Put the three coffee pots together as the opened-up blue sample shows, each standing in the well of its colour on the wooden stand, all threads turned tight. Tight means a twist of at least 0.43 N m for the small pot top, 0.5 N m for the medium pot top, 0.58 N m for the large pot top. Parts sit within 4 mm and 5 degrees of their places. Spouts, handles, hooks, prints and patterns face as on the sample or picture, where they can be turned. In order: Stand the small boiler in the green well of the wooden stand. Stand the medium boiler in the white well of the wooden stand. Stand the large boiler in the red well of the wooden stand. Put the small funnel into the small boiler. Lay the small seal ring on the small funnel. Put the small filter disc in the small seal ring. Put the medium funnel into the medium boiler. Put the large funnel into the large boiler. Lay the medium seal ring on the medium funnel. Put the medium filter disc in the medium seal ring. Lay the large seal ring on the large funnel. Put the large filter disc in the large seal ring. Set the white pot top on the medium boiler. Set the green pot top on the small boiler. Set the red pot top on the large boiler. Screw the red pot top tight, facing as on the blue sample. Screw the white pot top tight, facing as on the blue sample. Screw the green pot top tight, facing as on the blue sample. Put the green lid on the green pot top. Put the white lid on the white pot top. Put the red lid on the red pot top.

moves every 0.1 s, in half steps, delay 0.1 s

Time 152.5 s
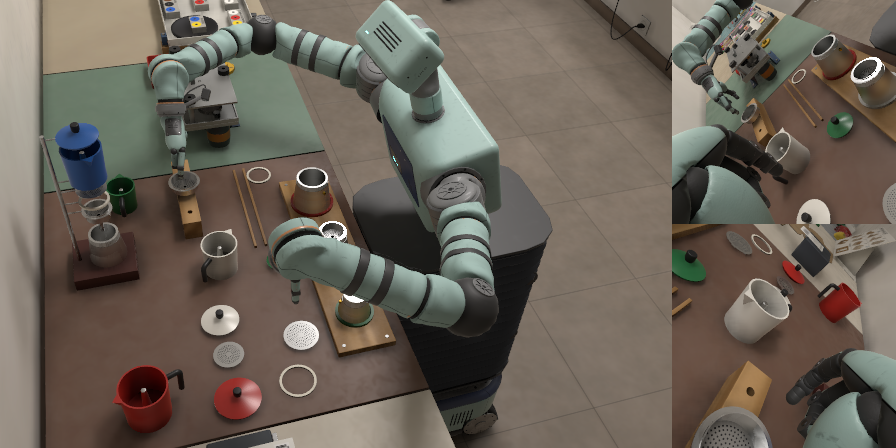C545 R425766554500600500511500401042t513502598i512576600m505536562e466727633 L490733445500600500536500407052t513505604i512416605m505463562e563718421

R503496501
hold
hold
R501496504 L501496504
hold
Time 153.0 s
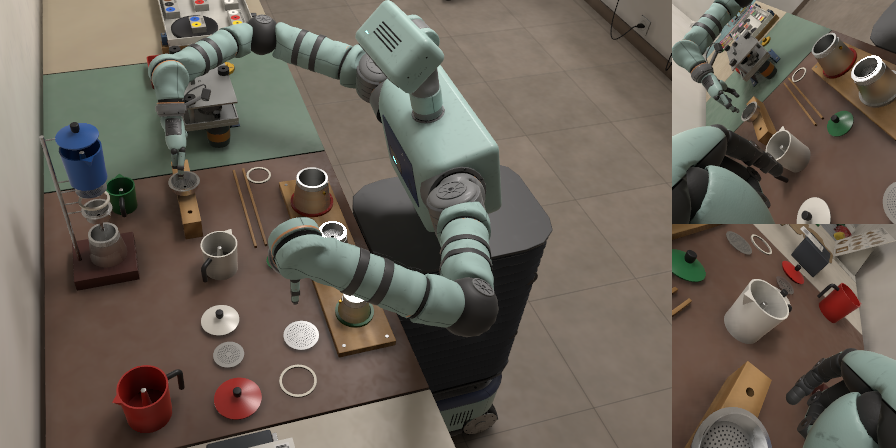C545 R425766554500600500511500401042t513502598i512576600m505536562e466727633 L490733445500600500536500407052t513505604i512416605m505463562e563718421

L501496504
hold
hold
R503510501
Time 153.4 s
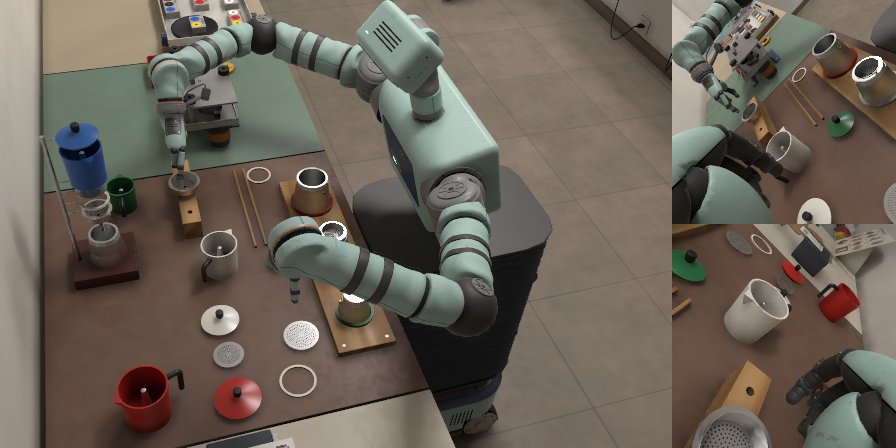C545 R425766555500600500511500401042t513502598i512576600m505536562e466727633 L490733445500600500536500407052t513505604i512416605m505463562e562718421

R503524501
R501532502
R501536502
R503530501
